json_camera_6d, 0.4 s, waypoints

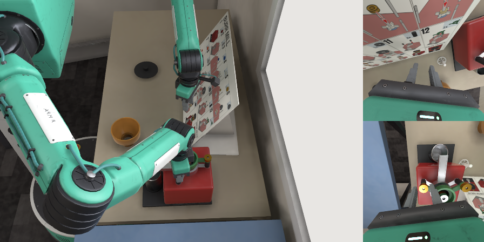R -10 162 1078, 0 61 79, -21 -78 59, 33. L 24 -62 1261, -1 61 79, -43 71 -56, 30. Base. Camera 1887, 0 -61 -79
{"right": {"position": [-0.010, 0.162, 1.078], "rotation": [-0.978, 0.164, -0.125, -0.206, -0.778, 0.594], "gripper": 0.033}, "left": {"position": [0.024, -0.062, 1.261], "rotation": [0.902, 0.348, -0.254, -0.431, 0.710, -0.557], "gripper": 0.030}, "base": [0.000, 0.000, 0.000]}

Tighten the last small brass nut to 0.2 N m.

{"right": {"position": [-0.010, 0.163, 1.078], "rotation": [-0.995, 0.078, -0.064, -0.101, -0.788, 0.607], "gripper": 0.007}, "left": {"position": [0.024, -0.062, 1.262], "rotation": [0.901, 0.348, -0.258, -0.433, 0.710, -0.555], "gripper": 0.030}, "base": [0.000, 0.001, 0.000]}
